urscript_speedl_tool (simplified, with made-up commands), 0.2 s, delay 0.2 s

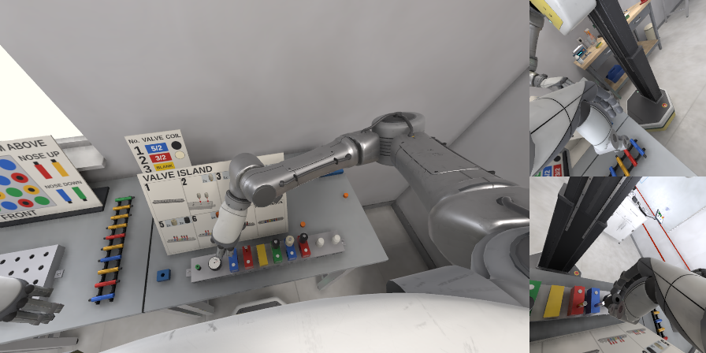R -94 603 202, -16 98 7, -35 0 -94, 17, tips 16 34 134, 25 66 136, 6 67 135, -11 47 60. L -491 551 39, 0 100 0, -98 0 18, 45, tips 14 -20 134, 26 -81 136, 6 -81 135, -11 -44 71. Base. Head -11 54. Camera 753, 0 81 58, 100 0 0

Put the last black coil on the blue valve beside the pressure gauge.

right: speedl(in_tool([0.003, -0.001, 0.007, 0.00, 0.00, 0.00]), a=5)
right: rq_move(250)
right: set_thumb([0.000, 0.000, 0.000])
right: set_index([0.000, 0.000, 0.000])
right: set_middle([0.000, 0.000, 0.000])
right: set_ring([0.000, 0.000, 0.000])
left: speedl(in_tool([0.000, -0.002, -0.001, 0.00, 0.00, 0.00]), a=5)
left: rq_move(145)
left: set_thumb([0.000, 0.000, 0.000])
left: set_index([0.000, 0.000, 0.000])
left: set_middle([0.000, 0.000, 0.000])
left: set_ring([0.000, 0.000, 0.000])
set_base([0.000, 0.000, 0.00])
set_head([0.00, 0.00])
